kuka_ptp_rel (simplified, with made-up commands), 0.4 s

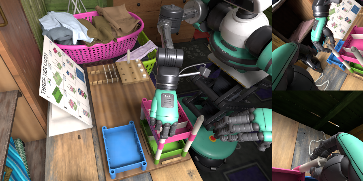R joints 117 -10 -85 49 92 -59 -1, 623 221 261, 2 0 -100, 50 87 1, 10, tips 14 34 124, 24 59 125, 6 58 125, -10 43 55, -22 42 50. L joints 46 70 13 103 104 -87 -26, 518 363 361, 18 -18 -97, -67 70 -25, 96, tips 15 12 123, 21 -106 124, 4 -106 125, -12 -107 122, -28 -104 102. Torso joints 89. Base. Camera 863 449 752, -34 -61 -72, -89 45 4

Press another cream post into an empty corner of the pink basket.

R: PTP_REL {A1 -0.53, A2 -0.07, A3 -0.11, A4 -0.10, A5 -0.35, A6 0.34, A7 -0.10}
R: GRIP(0.0)
R: SET_thumb({thumb_x 1.0, thumb_y 7.1, thumb_z -5.1})
R: SET_index({index_x 0.0, index_y -1.4, index_z -1.1})
R: SET_middle({middle_x -0.8, middle_y -4.2, middle_z -2.3})
L: PTP_REL {A1 0.30, A2 0.08, A3 -0.30, A4 -0.21, A5 0.08, A6 0.02, A7 -0.09}
